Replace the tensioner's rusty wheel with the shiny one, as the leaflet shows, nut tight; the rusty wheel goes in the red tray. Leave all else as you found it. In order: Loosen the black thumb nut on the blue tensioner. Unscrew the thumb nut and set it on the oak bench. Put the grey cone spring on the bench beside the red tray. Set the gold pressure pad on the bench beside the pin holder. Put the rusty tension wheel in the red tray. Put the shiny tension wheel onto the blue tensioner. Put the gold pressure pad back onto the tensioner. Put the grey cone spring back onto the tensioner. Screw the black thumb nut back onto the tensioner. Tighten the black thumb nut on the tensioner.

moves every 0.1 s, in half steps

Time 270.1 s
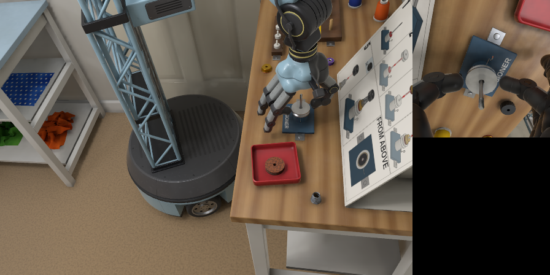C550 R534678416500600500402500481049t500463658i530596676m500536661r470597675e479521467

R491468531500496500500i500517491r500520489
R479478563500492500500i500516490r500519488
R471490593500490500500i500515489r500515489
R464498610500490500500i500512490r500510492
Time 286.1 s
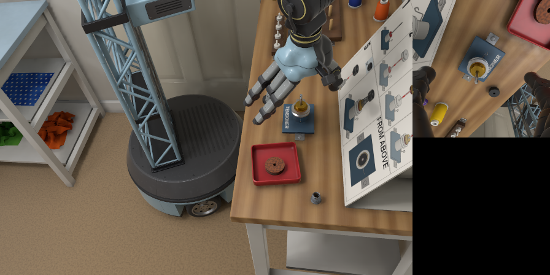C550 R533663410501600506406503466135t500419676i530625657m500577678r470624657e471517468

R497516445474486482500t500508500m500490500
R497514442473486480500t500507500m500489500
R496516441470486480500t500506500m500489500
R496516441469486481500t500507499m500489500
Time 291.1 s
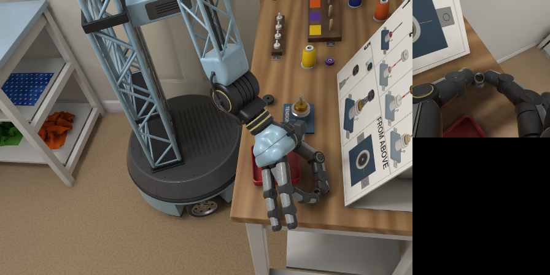C550 R532681359554559441433487427013t500477676i530611668m500513677r470610669e469536446

R498444571t500503499i500496502m500497499r500495503
R498444596500504503500i500500499r500497501
R494450611501506502500t500504499i500499500m500494498r500499500
R495450618500506500500t500505498i500495502m500493497r500497501
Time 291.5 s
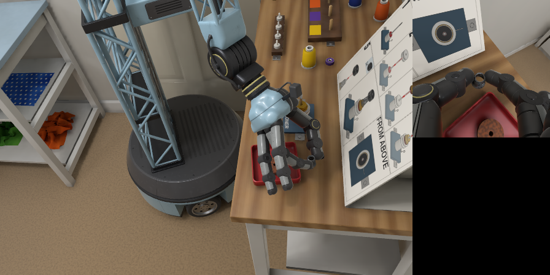C550 R531670376552560439431487429014t500477676i530606670m500514678r470606671e471523460

R496454620500506500500i500492504m500492497r500493504
R496454620500506500500t500506498i500492504m500491497r500492504
R496458620501506502500t500507498i500494503m500490496r500493504
R496460620500506500500i500496502r500495502
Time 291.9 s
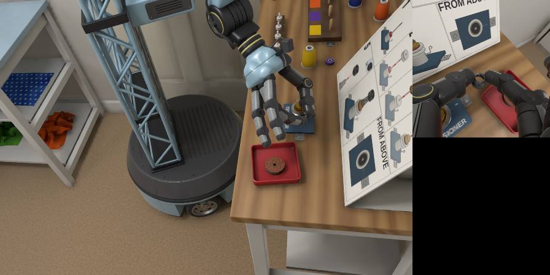C550 R530661400549560437428487432013t500478675i530598675m500514678r470598675e472511478

R497468614500506500500m500489496
R496478602500506500500i500498501r500498501
R497494577
R498510548501504502500
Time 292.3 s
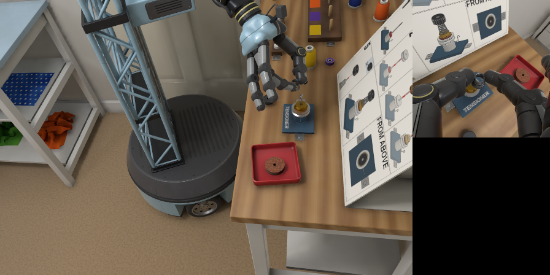C550 R529656420547559435426487434013t500478676i530595676m500514677r470595676e473504491

R499516523
R501510509t500505499m500493498
R500502503t500503499i500503499m500497499r500503498
Ri500507497m500496499r500507496
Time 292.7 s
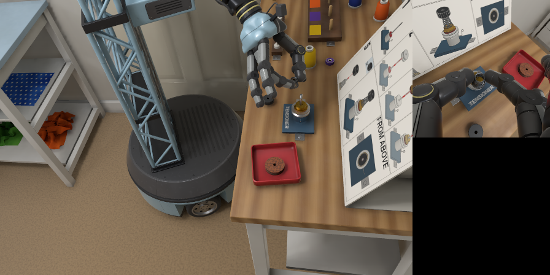C550 R529658423546560434425487435014t500477676i530596676m500514678r470595676e475505492

Ri500508496r500509496
Ri500507496r500508496
R502500496
R505502494502500499500i500504498r500503498
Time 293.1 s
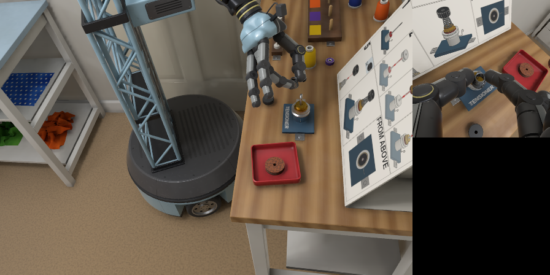C550 R529658423546560435425487435014t500477676i530604671m500515678r470605671e475505492

R507502490
R507502490
R507502490
R506502491502500499500
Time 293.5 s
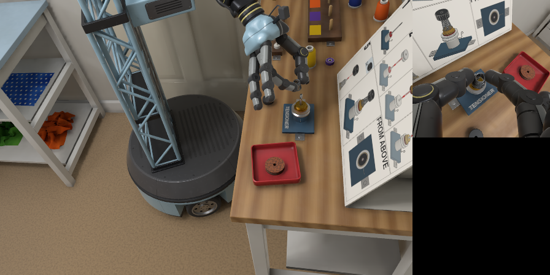C550 R531658421546560435425488435014t500477676i530607670m500515678r470607670e475506490

R506502491
R506502491502500499500
R509502491
R509502491502500499500
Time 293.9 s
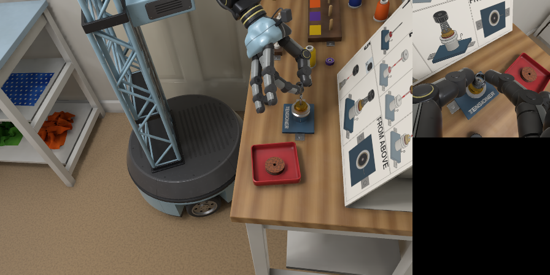C550 R532659419547561436425489435014t500477676i530607670m500515678r470607670e475506489

R505504494
R504508495
R502510496
R502510499
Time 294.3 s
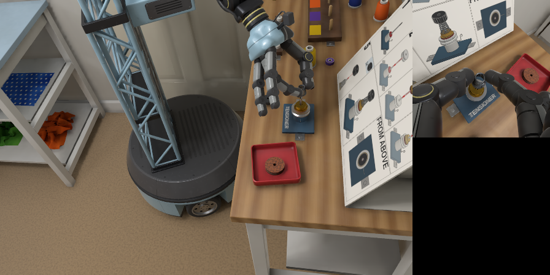C550 R533660418547561436425490435014t500477676i530607670m500515678r470607670e476508487

R500510500
R498512501
R500512500
R500512500
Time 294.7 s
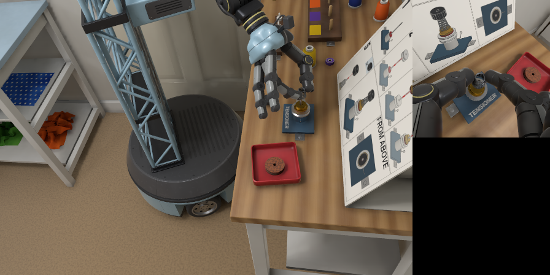C550 R533663418547561436425490435014t500477676i530607670m500515678r470607670e478509486

R500512500
R500512500
R500512500
R500512500
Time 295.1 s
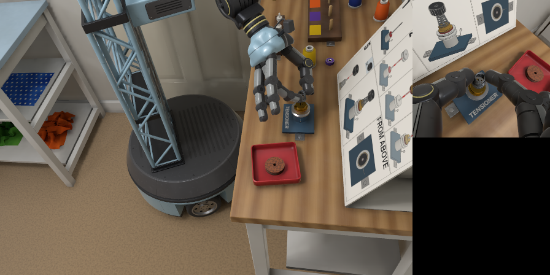C550 R533665418547561436425490435014t500477676i530607670m500515678r470607670e480511484

R500512500
R500510500
R500510500
R500512500
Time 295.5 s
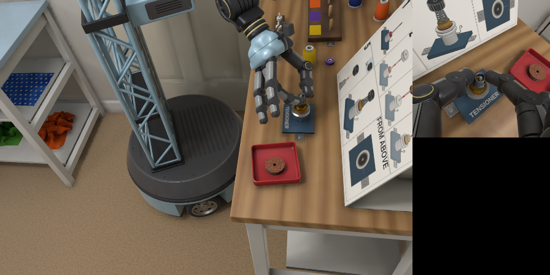C550 R533667418547561436425490435014t500478676i530607670m500515678r470607670e481513482

R500512500
R500512500
R500510500
R500512500
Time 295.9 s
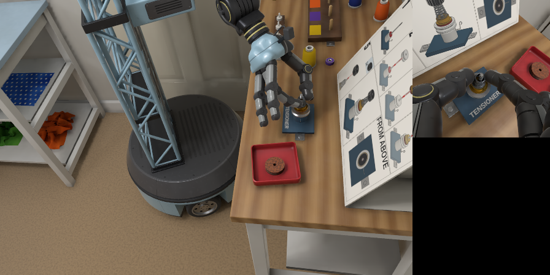C550 R533670418547561436425490435014t500478676i530607670m500515678r470607670e483514480

hold
R500498500i500499500m500493497
Rt500504499i500497501r500498501
Ri500496502r500496502
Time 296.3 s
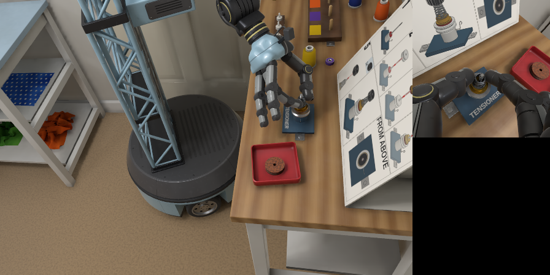C550 R533670418547561436425490435014t500478676i530605671m500514678r470606670e483514480

hold
hold
Ri500498501r500498501
Rt500503499i500499501m500495498
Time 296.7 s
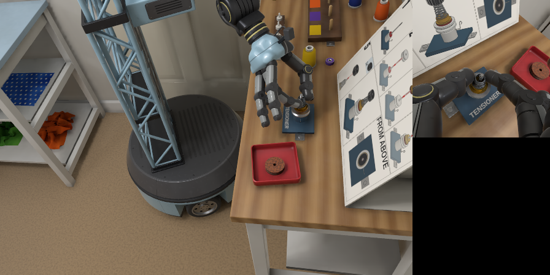C550 R533670418547561436425490435014t500477676i530603672m500514678r470603672e483515480

Rt500501500i500501500m500499500r500501500
R498498501t500499500m500501500
hold
Rt500499500m500501500
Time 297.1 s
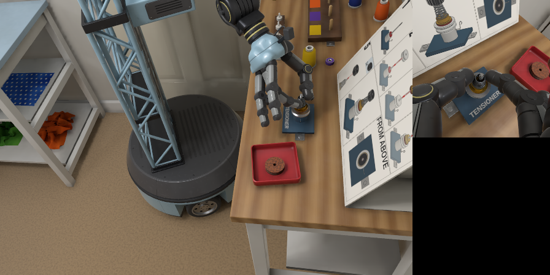C550 R533669418547561436425490435016t500476676i530604672m500516678r470604672e483514480

Rt500499500i500499500r500499500
Rt500496500m500503500
Rt500493500i500508495m500509500r500508495
R500496500t500490500i500515491m500513500r500514491
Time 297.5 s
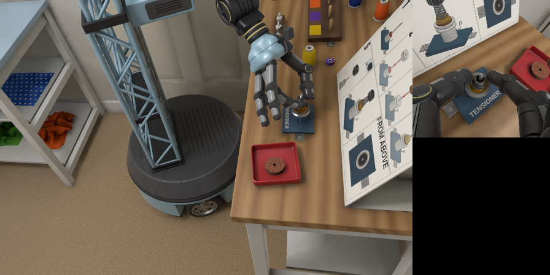C550 R533669418547561436425490435023t500473676i530604671m500519678r470605671e483514480

R500482500t500491500i500517489m500512500r500515490
R500468500502498503500i500512491r500513491
R497460502507494510500t500498500i500506494r500509493
R491464509513492521500t500501500i500504496
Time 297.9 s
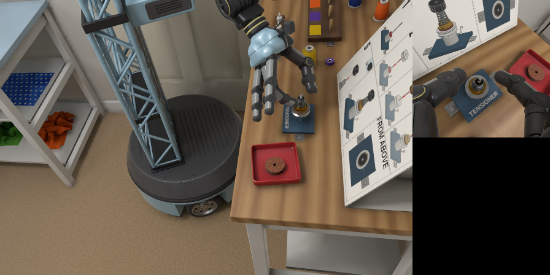C550 R533664418546563438426489434043t500465676i530621660m500531678r470622660e478510485

R483482517520488530500i500504496
R476502528523484535500t500501500i500505496r500501499
R470518530526484536500r500501499
R468522531528484534500i500505496
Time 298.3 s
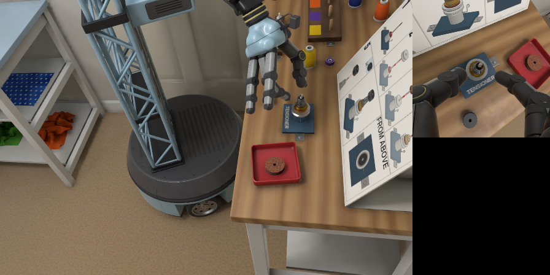C550 R528664422536580452436484425042t500466676i530623659m500531678r470624658e472503493

R468524534529484536500i500502498
R468524534529484533500
R469528532531484532500
R468530528532482531500i500502498
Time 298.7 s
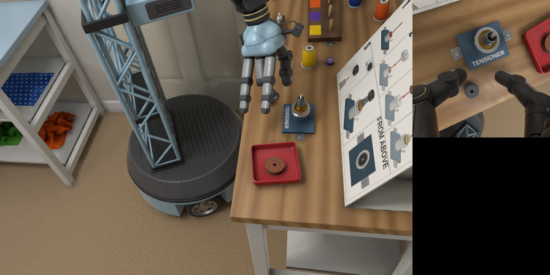C550 R521669430521594472448486416042t500466676i530623659m500531678r470624657e473503494

R471530528532480531500
R474532526533480528500i500503497
R480532520529482523500
R487528512525486517500
